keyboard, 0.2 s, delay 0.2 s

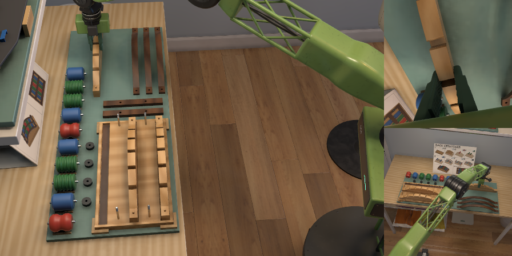R -328 1152 1460, 0 100 0, 100 0 9, 22. Base. Camera 2001, 1 73 68, 100 -1 0

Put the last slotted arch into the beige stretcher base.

> d2 r34 s14 x9
